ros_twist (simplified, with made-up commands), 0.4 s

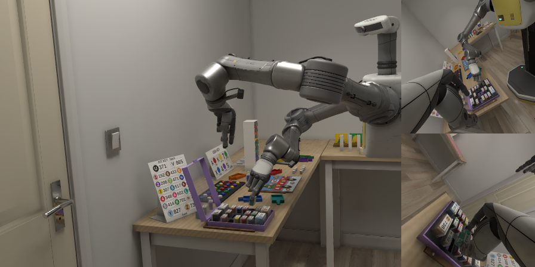R 524 119 81, 38 15 -91, 1 99 16, 18, tips 15 27 134, 16 73 135, 7 49 68, -11 46 61. L 523 391 347, 1 0 -100, -8 100 0, 29, tips 14 -20 134, 17 -82 136, 7 -47 80, -11 -43 71. Base. Camera 57 1757 609, 37 -91 -16, -93 -37 -6

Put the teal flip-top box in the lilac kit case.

right_twist: {linear: {x: 0.007, y: -0.006, z: -0.017}, angular: {x: 0.00, y: 0.00, z: -0.02}}
right_gripper: {position: 0.003}
right_thumb: {thumb_x: 0.000, thumb_y: 0.000, thumb_z: 0.000}
right_index: {index_x: 0.000, index_y: 0.000, index_z: 0.000}
right_middle: {middle_x: 0.000, middle_y: 0.000, middle_z: 0.000}
right_ring: {ring_x: 0.000, ring_y: 0.000, ring_z: 0.000}
left_twist: {linear: {x: 0.000, y: 0.000, z: 0.000}, angular: {x: 0.00, y: 0.00, z: 0.00}}
left_gripper: {position: 0.029}
left_thumb: {thumb_x: 0.000, thumb_y: 0.000, thumb_z: 0.000}
left_index: {index_x: 0.000, index_y: 0.000, index_z: 0.000}
left_middle: {middle_x: 0.000, middle_y: 0.000, middle_z: 0.000}
left_ring: {ring_x: 0.000, ring_y: 0.000, ring_z: 0.000}
cmd_vel: {linear: {x: 0.000, y: 0.000}, angular: {z: 0.000}}
